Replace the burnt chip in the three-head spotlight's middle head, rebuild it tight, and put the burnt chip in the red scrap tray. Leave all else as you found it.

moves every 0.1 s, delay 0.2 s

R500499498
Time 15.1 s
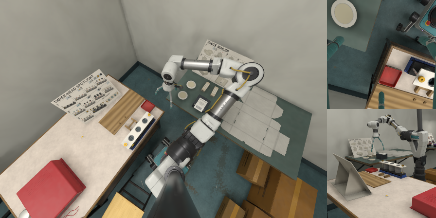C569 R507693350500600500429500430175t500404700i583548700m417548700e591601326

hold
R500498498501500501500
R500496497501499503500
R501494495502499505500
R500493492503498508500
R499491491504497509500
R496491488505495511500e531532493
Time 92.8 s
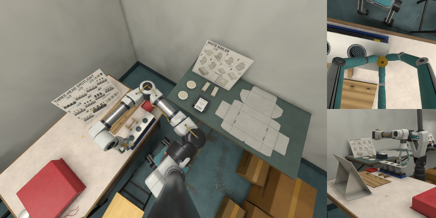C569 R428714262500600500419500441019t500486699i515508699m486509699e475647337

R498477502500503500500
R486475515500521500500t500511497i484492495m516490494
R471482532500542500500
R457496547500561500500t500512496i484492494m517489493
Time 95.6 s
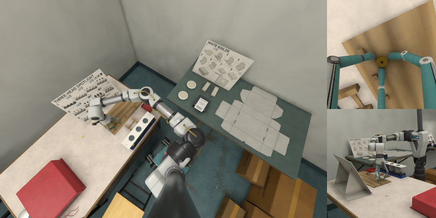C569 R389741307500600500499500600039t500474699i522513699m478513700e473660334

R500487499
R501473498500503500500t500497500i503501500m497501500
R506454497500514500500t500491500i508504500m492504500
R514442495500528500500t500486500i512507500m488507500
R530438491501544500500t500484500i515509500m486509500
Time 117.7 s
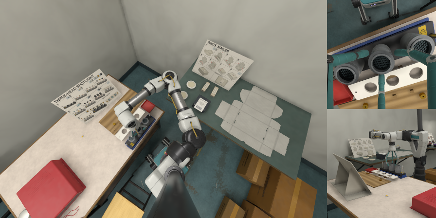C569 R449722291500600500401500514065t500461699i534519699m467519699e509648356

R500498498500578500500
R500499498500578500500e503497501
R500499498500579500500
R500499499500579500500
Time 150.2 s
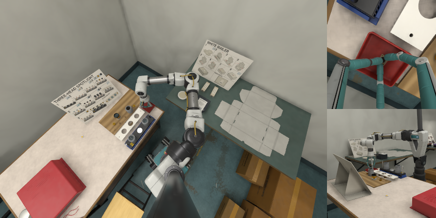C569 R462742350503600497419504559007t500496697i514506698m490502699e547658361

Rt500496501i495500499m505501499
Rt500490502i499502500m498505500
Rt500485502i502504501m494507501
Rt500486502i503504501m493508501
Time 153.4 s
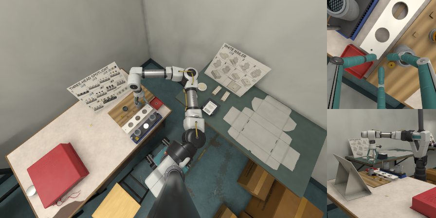C569 R455717348503600497419504559026t500481700i516510699m483509699e540648360

B501518580
B501518578
B501518573
B501516566
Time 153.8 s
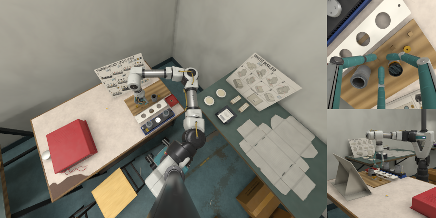C569 R456717348504600497419504559026t500481700i516510699m483509699e541648361

B501513557
B501510545
B501507531
B500504517
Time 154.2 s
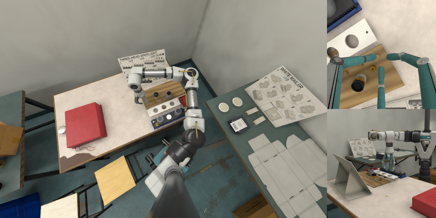C569 R457717349504600498419504559026t500481700i516510699m483509699e543648362

hold
hold
hold
hold
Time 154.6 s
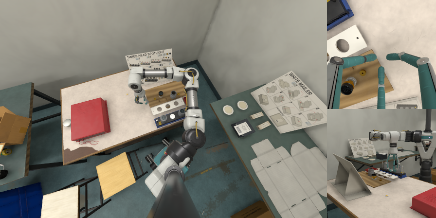C569 R457717349503600498419504559026t500481700i516510699m483509699e543648361

hold
R498499499500501500500
R489501506500506501500
R478503514499512502500
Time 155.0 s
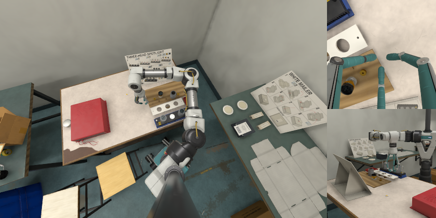C569 R456717349503600497419504559026t500481700i516510699m483509699e542648361

R463505524499520501500
R452508531499526501500
R444509537500531500500
R441510539501533500500
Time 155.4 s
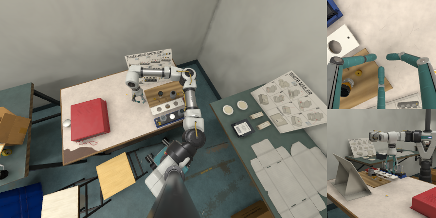C569 R447718355502600496430504572026t500481700i516510699m483509699e534649361

R440509540501534500500
R440510540501534500500
R441512539501533500500
R443515537502532500500
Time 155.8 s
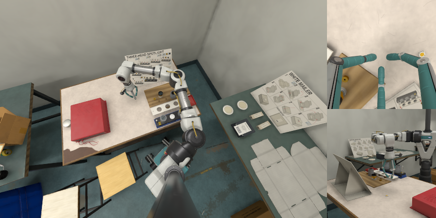C569 R429722368501600495460505591026t500481700i516510699m483509699e516651358

R449521533502529500500
R457527528502525500500
R468532522502520500500
R477531516502515500500
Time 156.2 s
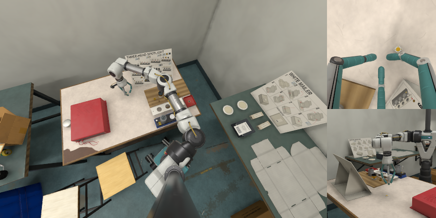C569 R412728379500600494491506599026t500481700i516510699m483509699e496654351

R487522509
hold
hold
hold
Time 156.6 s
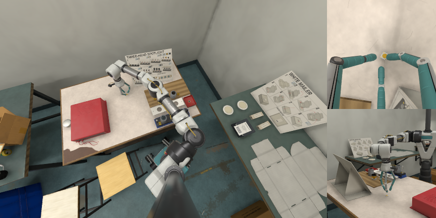C569 R407736383500600495504505600026t500481700i516510699m483509699e487658345

hold
R500499498
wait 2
R500505498
R500512498
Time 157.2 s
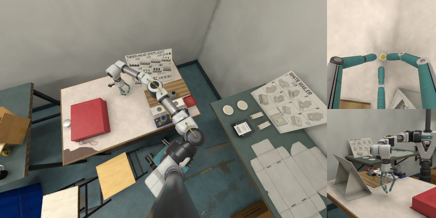C569 R406737384500600496504504600026t500481700i516510699m483509699e486658345

R500517498
R501518499
R501515499
R501511498
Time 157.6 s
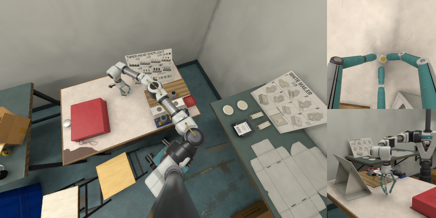C569 R406741384500600496504504600026t500481700i516510699m483509699e486660344

hold
hold
hold
Rt500503500i498499500m502499500
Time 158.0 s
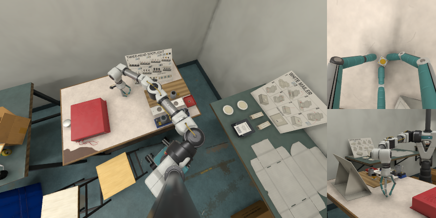C569 R406744384500600496504504600026t500481700i516510699m483509699e485662344

Rt500505500i496498500m504498500
Rt500505500
Rt500505500i496498500m504498500
Rt500505500i501500500m500501500
Rt500505500i501500500
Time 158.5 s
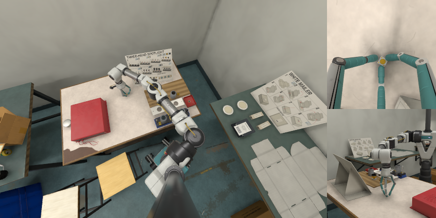C569 R406744384500600496504504600019t500486700i514508699m485508699e485662344

Rt500505500
Rt500501500i498499500m502499500
Rt500504498i492496498m508495498
Rt500505497i490494496m511494496
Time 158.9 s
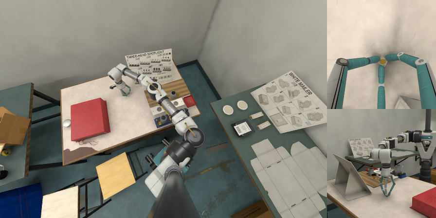C569 R406744384500600496504504600016t500491700i514508699m485509699e485662344

Rt500506498i490495497m510495497
Rt500505499
Ri492497498m508497498
Rt500503499
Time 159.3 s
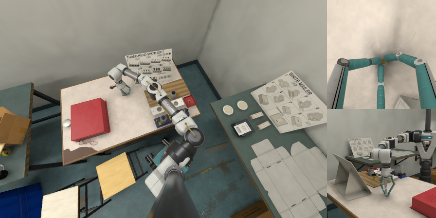C569 R406744384500600496504504600008t500495698i512505699m487506699e485662344

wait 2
R501496498
R501489498
R501476498
R502462495
R506452486500496500500
R511448475500493500500
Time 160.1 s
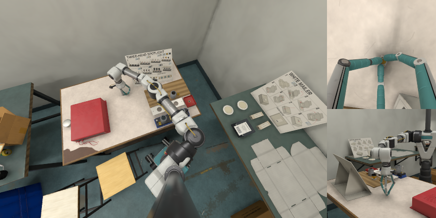C569 R406739383500600496504504600008t500496698i512505699m487505699e486659345

R517455459500487500500
R523465446500483500500e540481522
R527476436500480499500
R529483431500478499500
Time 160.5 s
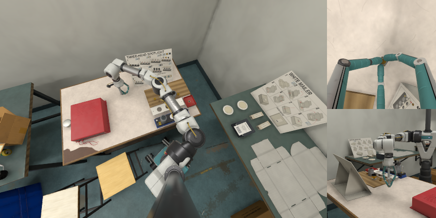C569 R410725374500600497493503600008t500496698i512505699m487505699e497652351

R529486429499478499500
R529487428499477499500
R529487428499477499500
R529487428499477499500
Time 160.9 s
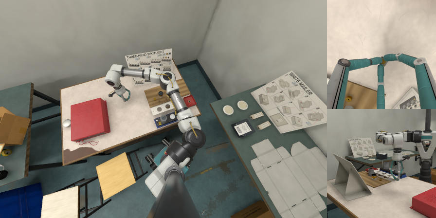C569 R419720353501600498470502595008t500496698i512505699m487505699e508648355

R529487428499477499500
R530487429499477499500
R529488429499477499500
R529488429499477499500e499494499
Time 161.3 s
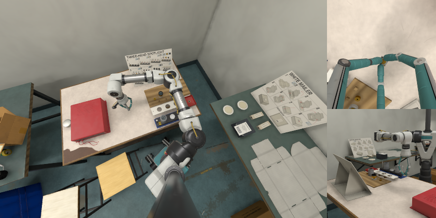C569 R428716331502600498448503585008t500496698i512505699m487505699e512647357

R529487429499478499500e495493498
R528487431499478499500e492492497
R526489437499480499500
R522491448499483499500
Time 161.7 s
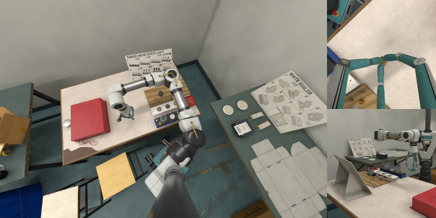C569 R437713310502600498429503570008t500496698i512505699m487505699e511644357

R515494464499489499500
hold
R503498492
hold
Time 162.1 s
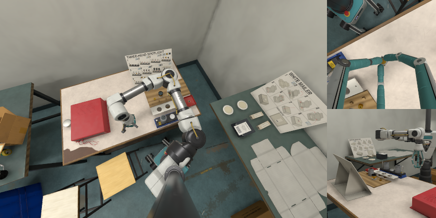C569 R442711297503600498419504559008t500496698i512505699m487505699e507643355

hold
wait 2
B500498493
B500495481
B499492467
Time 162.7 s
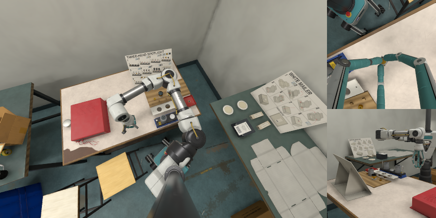C569 R443711296504600498419504558008t500496698i512505699m487505699e508643356

B498489453
B498487441
B498485432
B497483426
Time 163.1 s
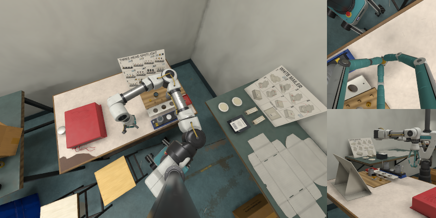C569 R444711297504600498419504558008t500496698i512505699m487505699e512644357

B496482422
B497482420
B497483421
B497484426
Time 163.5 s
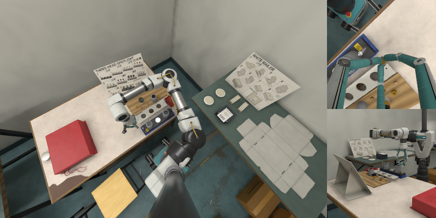C569 R443711297503600497419504558008t500496698i512505699m487505699e513644356

B497485434
B498487444
B499490455
B499493469
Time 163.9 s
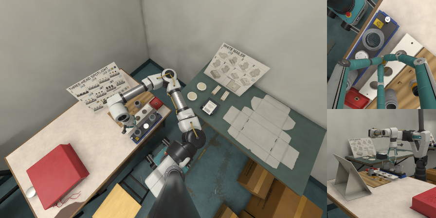C569 R442710296503600497419504558008t500496698i512505699m487505699e509643355

B499496483
hold
hold
hold
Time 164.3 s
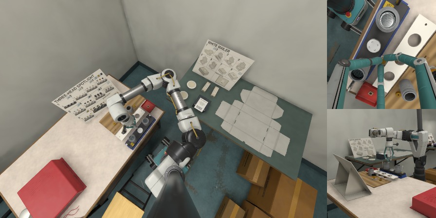C569 R442710296503600497419504558008t500496698i512505699m487505699e505643354

hold
hold
R508502494
R515506489
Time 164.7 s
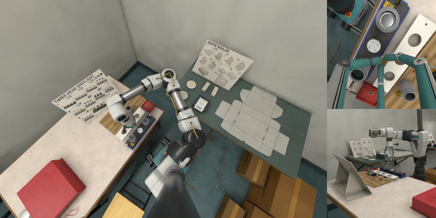C569 R442711296504600498419504558008t500496698i512505699m487505699e507643355

R521514485
R522521484
R517530488
R511535492
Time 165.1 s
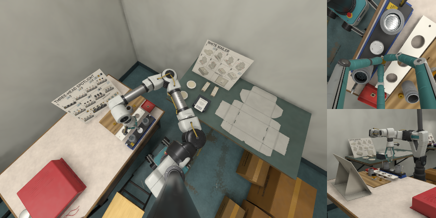C569 R447713293503600498419504558008t500496698i512505699m487505699e508645356

R505535495
R502531497
R501521498
hold
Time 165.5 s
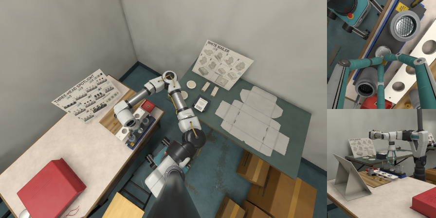C569 R450723291504600498419504558008t500496698i512505699m487505699e509651356

hold
hold
hold
R499504498
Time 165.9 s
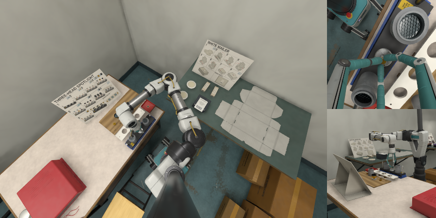C569 R450728291504600498419504558008t500496698i512505699m487505699e509653356

R499507497
R499509497
R499508498
hold
R500503499
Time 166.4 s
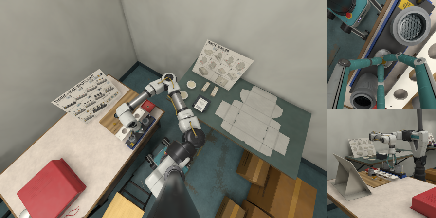C569 R450730291504600498419504558008t500496698i512505699m487505699e508654356

Rt500498500i495499499m505499499
Rt500491501i501502500m500502500
Rt500486502i504505501m496505501
Ri505505501
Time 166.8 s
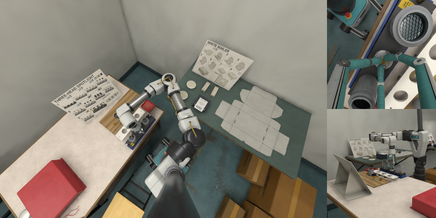C569 R450731291503600498419504558008t500495698i512505699m487505699e508655356

R500500498t500494501i505505501m495505501
Rt500498500i504504501m496504501
Rm497504501
R500499499500499500500
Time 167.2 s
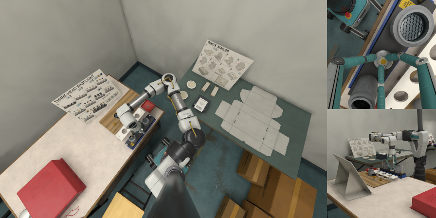C569 R450731291504600498419504558026t500481700i517510699m483509699e508655356

hold
R500500499
hold
Ri501501500
Rm500501500
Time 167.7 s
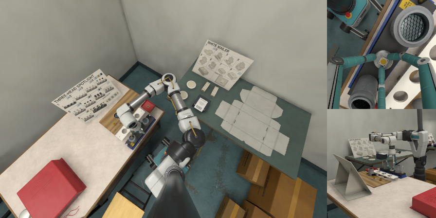C569 R450731291503600498418504558028t500481700i518511700m482511700e508655356

Ri501500500
R499498499
R500489499
R500476499m501500500e503485501
R500460498i499499500m501499500
R498449499t500497500i501501500m498500500
R491448503t500491500i506503500m493503500
R480453510500501500500t500486500i511506500m488506500
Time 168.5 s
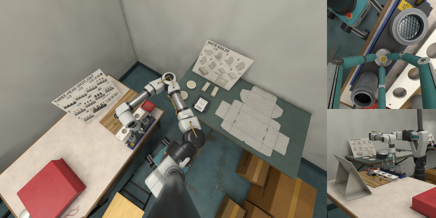C569 R450724291503600498418504558027t500481700i518510700m483511700e508649356

R463469521t500486500i512507500m488507500
R449484530501502501500
R439499536e478500491
R435508538e475503490
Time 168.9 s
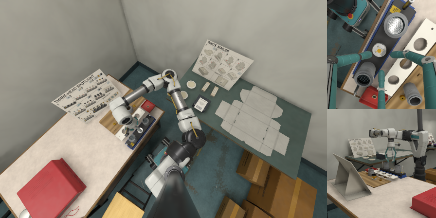C569 R443710295503600497419504558055t500465700i529517700m471517700e505644355

R434513538502501502500
R434517538502502502500
R435520538
R436523538502502502500
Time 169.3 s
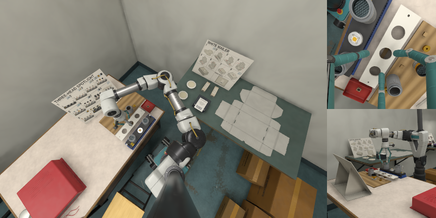C569 R423712306503600498420503559060t500463700i531518700m469518700e497645351

R440525535
R446528531502501503500
R459527523
R472524516
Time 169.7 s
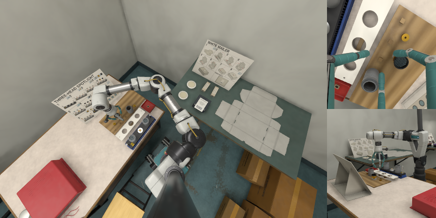C569 R404720318502600499421502561060t500463700i531518700m469518700e486649345

R485516508
R493508503501501501500
hold
R500500499
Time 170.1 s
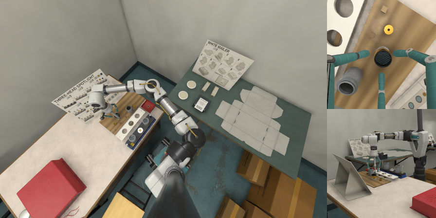C569 R395727324501600500421501561060t500463700i531518700m469518700e482652342

hold
hold
hold
R500509499
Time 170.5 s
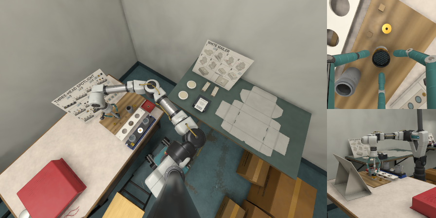C569 R395727324500600500421500562060t500463700i531518700m469518700e482652342

R500519499
R501530499
R501534499
R501531500
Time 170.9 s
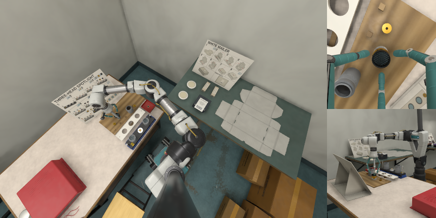C569 R395731324500600500421500562060t500463700i531518700m469518700e482655342

R500526500
R500516499
hold
hold
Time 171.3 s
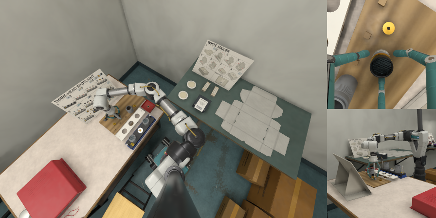C569 R395740325500600500421500562060t500463700i531518700m469518700e482659342

Rt500503500i497498500m503498500
Rt500505500i495497500m504497500
Rt500505500m504497500
Rt500506500i496497500m505497500
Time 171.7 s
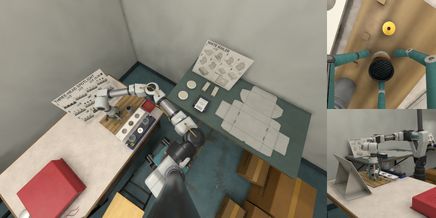C569 R395742324500600500421500562057t500465700i530517700m470518700e482660342

Rt500505499i494497499m506497499
Rt500502500i498499500m502499500
Rt500505499i494497499m505497499
Rt500510498i489493497m511493497
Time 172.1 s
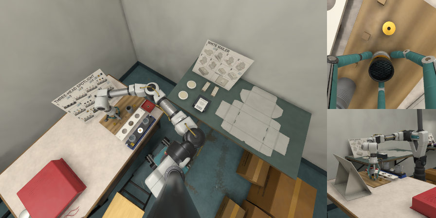C569 R395742324500600500421500562043t500472699i524514699m476514699e482660342

Rt500516496i481489494m519489494
Rt500516495i480488493m520488493
hold
hold
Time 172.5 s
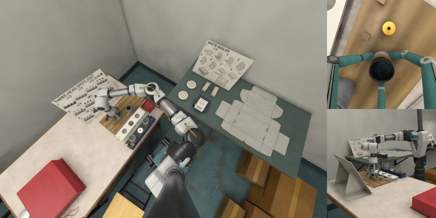C569 R395742324500600500421500562037t500475699i521512699m478513699e482660342

R501488499
R502477498
R510461493500499500500
R520451486
